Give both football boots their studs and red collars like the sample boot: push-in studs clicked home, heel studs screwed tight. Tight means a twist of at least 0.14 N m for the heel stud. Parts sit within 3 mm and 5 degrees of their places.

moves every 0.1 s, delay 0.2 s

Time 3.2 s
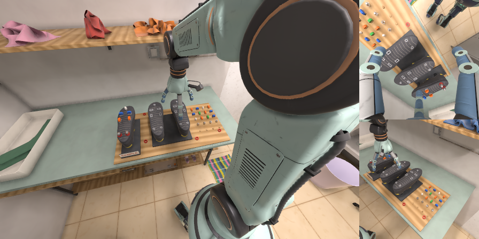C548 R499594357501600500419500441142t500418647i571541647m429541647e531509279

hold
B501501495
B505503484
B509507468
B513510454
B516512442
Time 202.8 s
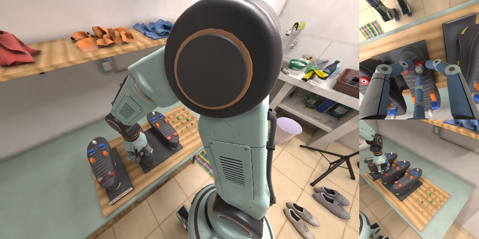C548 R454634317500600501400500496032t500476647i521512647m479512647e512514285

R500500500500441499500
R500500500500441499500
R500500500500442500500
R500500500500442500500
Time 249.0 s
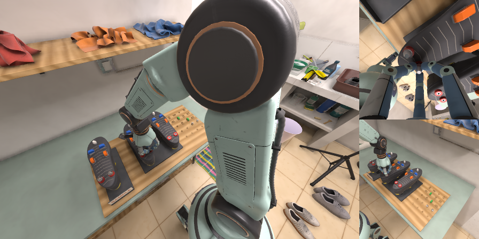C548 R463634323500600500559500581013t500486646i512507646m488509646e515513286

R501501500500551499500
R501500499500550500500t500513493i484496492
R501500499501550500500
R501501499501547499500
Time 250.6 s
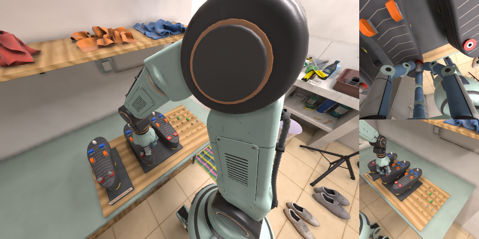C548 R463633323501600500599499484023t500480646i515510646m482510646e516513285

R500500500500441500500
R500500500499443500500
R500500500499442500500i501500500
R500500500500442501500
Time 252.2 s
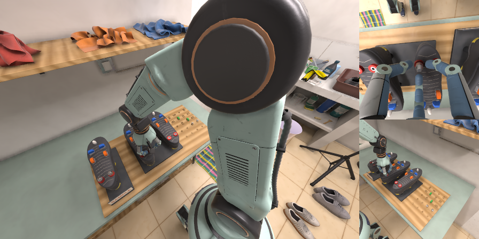C548 R463632323500600500403500476032t500476646i521512646m479512647e516512285

R500500500500442500500
R500500500500443500500
R500500500500442500500
R500500500500442500500
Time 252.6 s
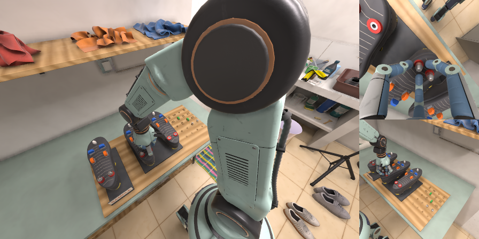C548 R463632323500600499458500409032t500476646i521512646m479512647e516513285

R500500500500442501500
R500500500500443501500
R501500500500447500500
R500500500500466500500
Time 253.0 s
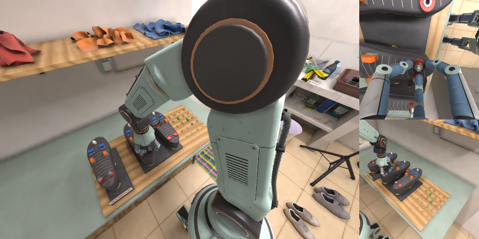C548 R463632323500600499543499410032t500476646i521512646m479512647e516513285

R500500500500488500500
hold
hold
R500503500t500505500i496498500m504498500
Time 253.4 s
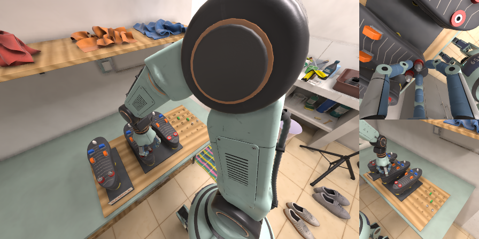C548 R463632323501600499568499427032t500476646i521512646m479512647e516513285

R499505501
R499504501t500505500i496498500m504498500
R500503500t500505500i496498500m505497500
Rt500505500i496498500
R500500500500503500500t500505500i496498500m505497500
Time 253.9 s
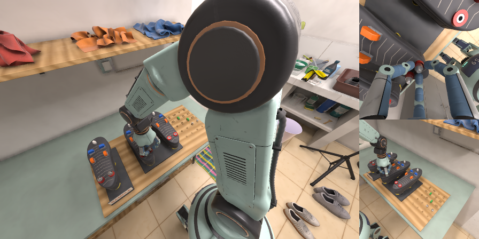C548 R463634323501600499568499427022t500481646i517510646m483510647e515513286

R500500500500521500500t500499500i496497500m505497500
R500500500500541500500i496497500m501500499
R500500500500550500500t500504498i497498498m504497497
R500500501500551500500t500511496i491496495m509493494
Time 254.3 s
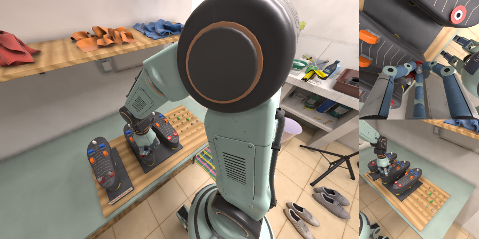C548 R463634323501600499550499414016t500483647i514507647m487508648e515513286

R500500501500551499500t500515494i486493491m516489491
R500500500500551499500i484492490m517488489
R500500500500550500500i484491490m517488489
R500500500500551500500
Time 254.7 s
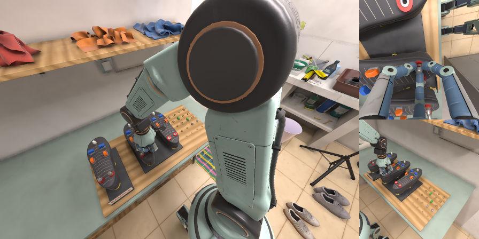C548 R463634323501600499475499403013t500486646i512507646m488510647e515513286

R500500500500551499500t500513494m516488490
R500500500500552499500i484492491
R500500500500552500500
R500500500500552500500
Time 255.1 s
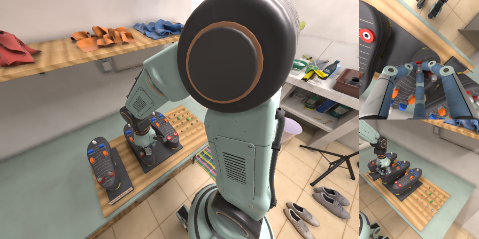C548 R463634323501600500414500448013t500486646i513506646m488510646e515513286

R501500501500551500500
R500500501500550500500
R500500500500551500500i484493491
R501500500500552499500
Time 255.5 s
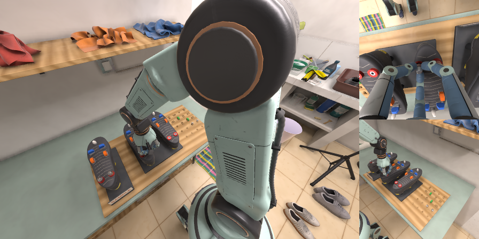C548 R463634323500600500403500524013t500486646i513506646m489510646e515513286

R501500501500552499500
R500500501500551500500
R501500501500552500500t500513493i482494490
R501500501500551500500
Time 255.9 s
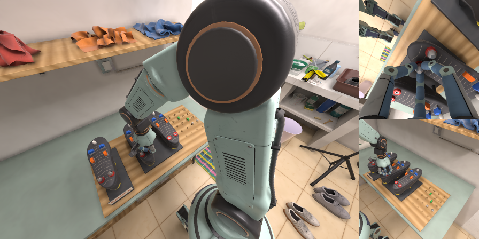C548 R463634323501600500449501586013t500486647i513506646m489510646e515513286

R501500500500551500500i483495491m514487491
R501500500500551500500i482495490
R501500500500551499500
R501500500500550499500
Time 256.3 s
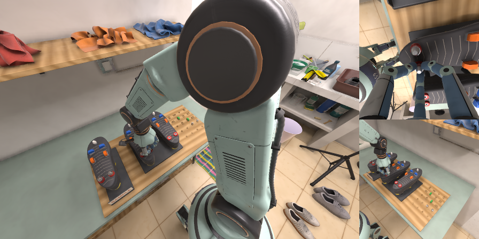C548 R463634323500600499525501597013t500486646i513506646m489510646e515513286

R501500500500551500500
R501500500500551500500
R501500500500551499500
R501500500500551499500
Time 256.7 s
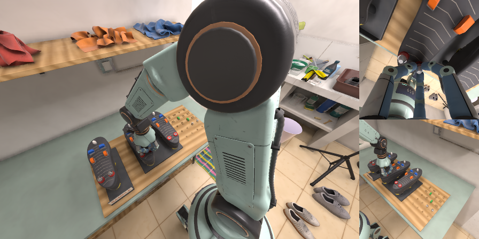C548 R463635323500600499585500552013t500486647i513507646m488509647e515513286

R501500500500551499500
R501500500500547500500
R501500500500529500500
R501500500500510500500i484495492m516488490
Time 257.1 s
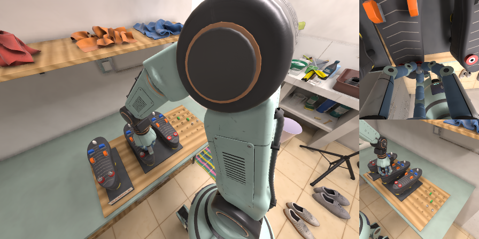C548 R463635323500600499597499477013t500486646i512507646m488509647e515513286

hold
hold
R501499499t500510495i488496494m513491493
R501497499t500504498i496499498m504497498
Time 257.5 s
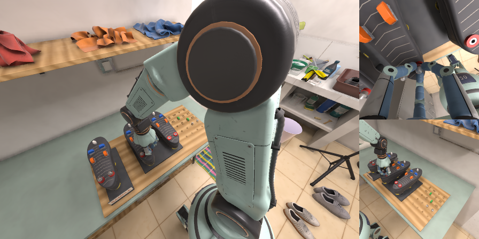C548 R463635323500600499592500461013t500486646i512507646m488509647e515513286

R501495500500495499500t500499500i501501500m499501500
R501494500500488500500t500497500i503502500m497502500
R501496499500471500500t500495500i505503500m496503500
R500499500500454500500t500492500i507504501m492504500
R499500500500447500500i506503501m494502500
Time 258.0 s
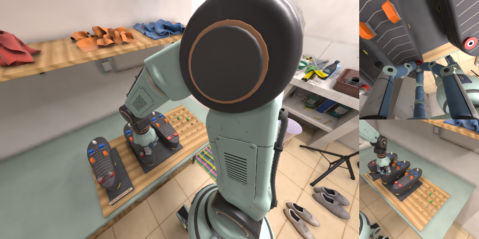C548 R463633323500600499597500474017t500483647i513508646m486510647e516513285

R500500500500446501500
R501500500500445501500
R501500500500445500500
R500500500500446500500
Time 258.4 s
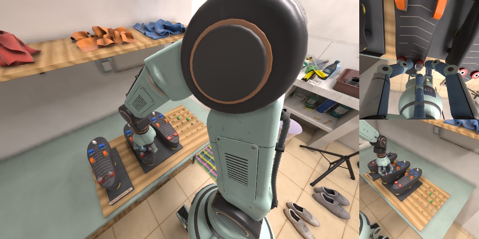C548 R463633323500600500585500552030t500476647i520511647m480512647e516512285

R499500500500445500500
R500500500500445500500
R500500500500445500500
R500500500500445500500
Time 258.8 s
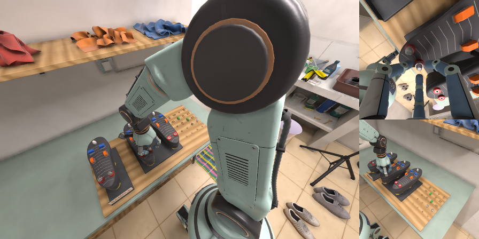C548 R463633323501600500519500598031t500476647i520511647m480512647e516513285

R500500500500446500500
R500500500499446500500
R500500500499446500500
R500500500500446500500
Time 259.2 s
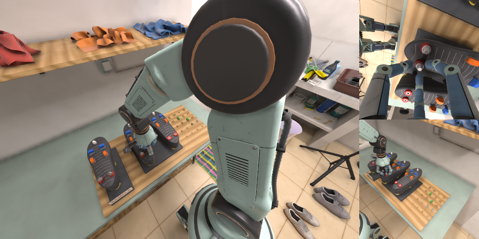C548 R463633323501600500439500580031t500476647i520511647m480512647e516513285

R500500500500445500500
R500500500500445500500
R500500500500445500500
R500500500500445500500
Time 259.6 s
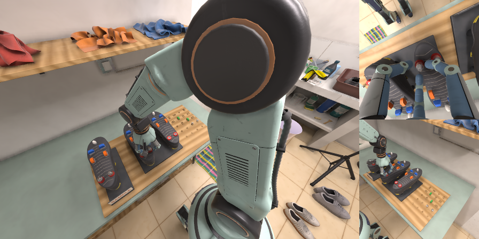C548 R463633323501600500400501509031t500476647i520511647m480512647e516513285

R500500500500445500500
R500500500500445500500
R500500500500450500500
R500500500500468500500
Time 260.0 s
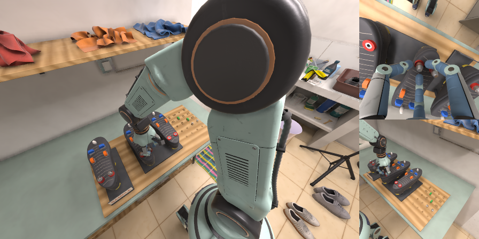C548 R463633323501600500426500432031t500476647i520511647m480512647e516512285

hold
hold
R500500500500500500500
hold
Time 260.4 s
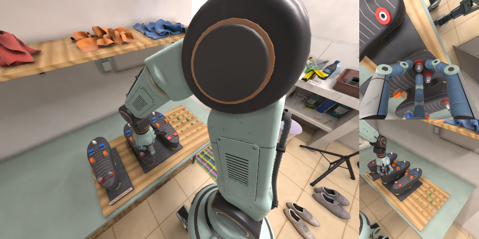C548 R463633323501600500458500409031t500476647i520511647m480512647e516512285

hold
R500502500t500505500i495497500m505496500
R499504500
R499504500t500505500i495497500m505497500
Rt500505500i495497500m506497500
R500501500t500505500i495497500m505497500
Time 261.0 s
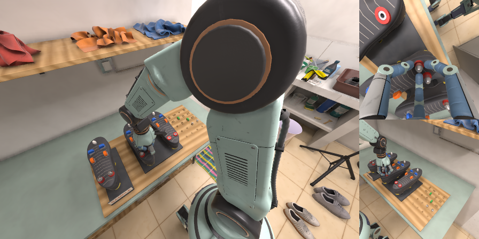C548 R463634323501600500458500409022t500481647i516509647m483509647e515513286

R500501500500504500500t500505500i495497500m506497500
R500501500500522500500t500501500i498499499m503498499
R500501501500541500500t500505498i492496496m509495495
R500501500500551500500t500510495i486493492m514491491
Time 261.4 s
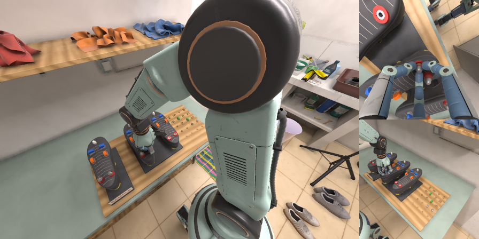C548 R463634323501600500452500412015t500485647i513507648m486508648e515513286

R500501500500552500500t500513493i481491489m518488488
R501501500500552500500
R501501500500552500500
R500501500500552500500
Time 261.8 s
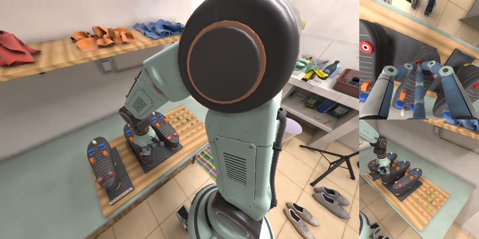C548 R463634323500600500405500470012t500486646i513507647m488508647e515513286

R500501501500552500500i482491489
R501501501500551500500
R501501500500552500500
R500501500500551500500
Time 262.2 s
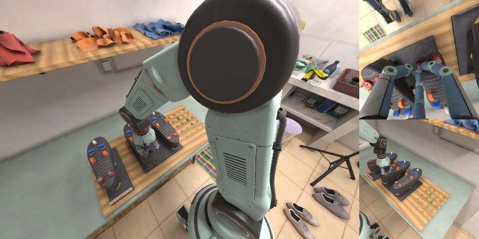C548 R463634323500600500412500547012t500486646i513506647m488508647e515513286

R500501501500551500500
R501501500500552500500
R501501500500550500500
R501501500500542500500
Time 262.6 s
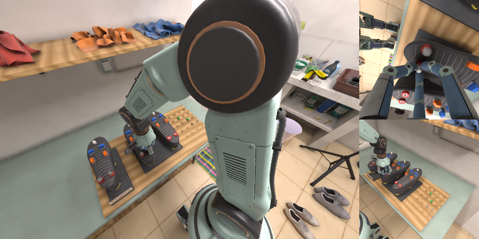C548 R463634323500600500471500596012t500486646i513506647m488508647e515513286

R501501500500536500500
R501501500500532500500i482493490m516489490
R501501500500531500500
R501501500500531499500
